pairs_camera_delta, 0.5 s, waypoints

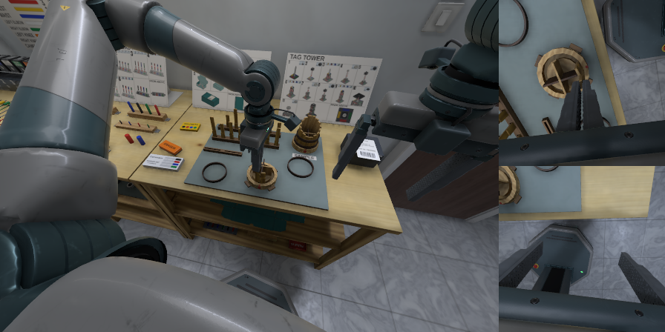R 250 32 334, 0 65 76, 93 28 -25, 128. L 24 1 533, 1 65 76, -39 70 -60, 4. Base. Camera 520, 0 -65 -76

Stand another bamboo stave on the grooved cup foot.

R: position x=+0 y=+0 z=+0 | L: position x=+2 y=+5 z=+7 rotation rx=+0.0 ry=+0.3 rz=+0.4 grip=-4 | base forward=+0 left=+0 turn_left=+0.0
